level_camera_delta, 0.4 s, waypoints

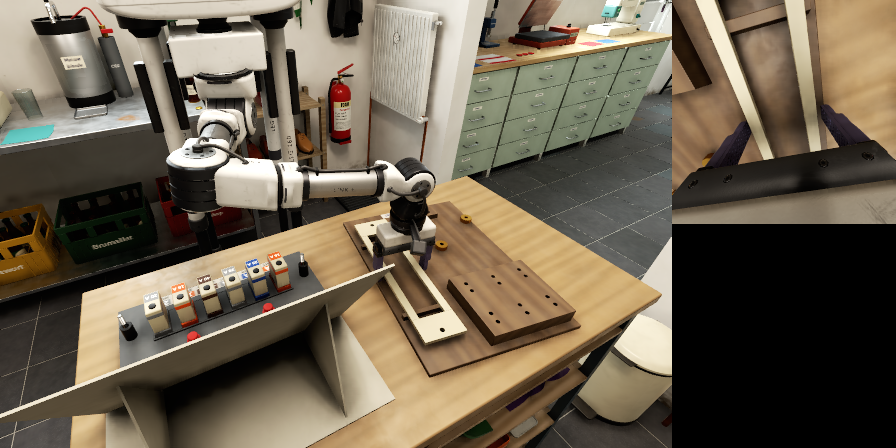R 135 549 571, 1 100 1, -95 1 -31, 98. Base. Camera 579, -1 60 80, 100 1 0

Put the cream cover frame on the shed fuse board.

R500500500500500500460 B500500500
